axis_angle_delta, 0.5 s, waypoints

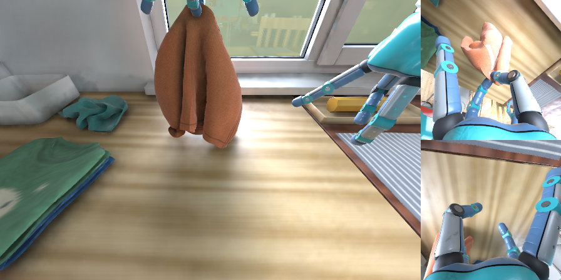R 335 -218 127, 0 0 -100, -78 63 1, 44, tips 0 -29 123, 96 0 108, 0 28 123, -92 0 112. L 463 20 251, 0 0 -100, 98 -19 0, 0, tips 0 8 121, 84 0 118, 0 -5 118, -83 0 119. Base. Head 0 42. Camera 161 0 258, 74 0 -67, 0 -100 0

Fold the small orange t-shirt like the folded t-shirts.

right position: 0.0 0.0 0.0; gripper: 4.3; thumb: 0.0 0.1 0.0; index: 0.0 0.0 0.0; middle: 0.0 0.0 0.0; ring: -0.3 0.0 -0.3
left position: 0.4 -1.5 -4.1; rotation: 0.01 0.00 1.00 8.2; thumb: 0.0 -2.5 -2.0; index: 0.0 0.0 0.0; middle: 0.0 3.0 -2.8; ring: -0.3 0.0 -0.2
head: -0.1 0.0
